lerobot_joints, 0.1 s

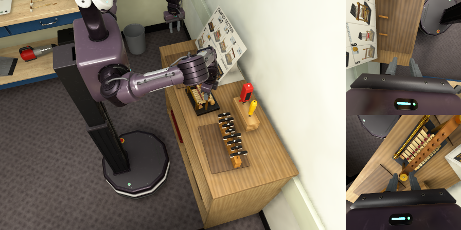R joints 113 17 -133 95 -53 19 -154, 501 -106 155, 0 -1 -100, 65 76 -1, 30. L joints 130 62 -130 109 -81 16 -135, 447 334 260, 0 0 -100, -100 -6 0, 33. Torso joints 840. Base. Camera 149 -869 1229, 11 54 -83, 96 -26 -4
{"right_j1.pos": 113.0, "right_j2.pos": 17.5, "right_j3.pos": -132.6, "right_j4.pos": 94.8, "right_j5.pos": -53.5, "right_j6.pos": 18.8, "right_j7.pos": -154.2, "right_grip.pos": 28, "left_j1.pos": 130.4, "left_j2.pos": 61.5, "left_j3.pos": -130.3, "left_j4.pos": 108.7, "left_j5.pos": -80.8, "left_j6.pos": 15.8, "left_j7.pos": -134.6, "left_grip.pos": 30, "t1.pos": 839.5, "forward.pos": 0.0, "left.pos": 0.0, "turn_left.pos": 0.0}

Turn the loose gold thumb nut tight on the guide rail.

{"right_j1.pos": 112.9, "right_j2.pos": 17.3, "right_j3.pos": -132.6, "right_j4.pos": 94.5, "right_j5.pos": -53.5, "right_j6.pos": 19.0, "right_j7.pos": -154.2, "right_grip.pos": 10, "left_j1.pos": 130.4, "left_j2.pos": 61.6, "left_j3.pos": -130.3, "left_j4.pos": 108.6, "left_j5.pos": -80.8, "left_j6.pos": 15.8, "left_j7.pos": -134.6, "left_grip.pos": 30, "t1.pos": 839.5, "forward.pos": -0.1, "left.pos": 0.0, "turn_left.pos": 0.0}
